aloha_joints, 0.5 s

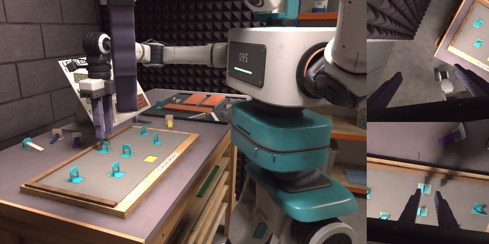R joints 87 35 -78 90 -92 100 89, 505 -177 978, 0 0 -100, -57 -82 0, 34. L joints 140 41 -117 83 125 -103 37, 458 268 1192, 0 0 -100, 0 -100 0, 128. Torso joints 366. Base. Camera 475 686 1277, -23 -92 -31, -97 24 -1
[2.441, 0.709, -2.044, 1.443, 2.178, -1.793, 0.649, 1.00, 1.524, 0.616, -1.358, 1.565, -1.613, 1.753, 1.552, 0.27, 0.366, 0.000, 0.000, 0.000]

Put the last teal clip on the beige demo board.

[2.441, 0.709, -2.044, 1.444, 2.178, -1.793, 0.649, 1.00, 1.508, 0.951, -1.317, 1.796, -1.563, 1.773, 1.378, 0.31, 0.366, 0.000, 0.000, 0.000]
